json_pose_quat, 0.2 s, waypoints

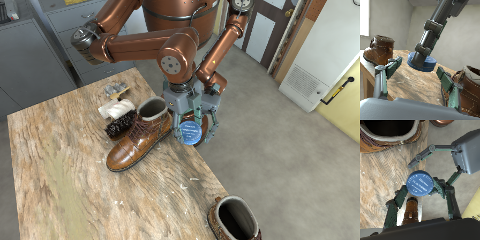R 588 -497 186, 17 2 -99, -10 99 0, 83. L 587 -486 151, 39 -92 1, -92 -39 0, 109. Camera 835 -751 728, -44 38 -81, 67 74 -1
{"right": {"position": [0.588, -0.497, 0.186], "rotation": [0.086, -0.052, 0.995, 0.006], "gripper": 0.083}, "left": {"position": [0.587, -0.486, 0.151], "rotation": [0.393, 0.587, -0.391, 0.590], "gripper": 0.109}}

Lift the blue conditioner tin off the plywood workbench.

{"right": {"position": [0.589, -0.496, 0.186], "gripper": 0.073}, "left": {"position": [0.590, -0.493, 0.150], "rotation": [0.390, 0.589, -0.389, 0.592], "gripper": 0.069}}
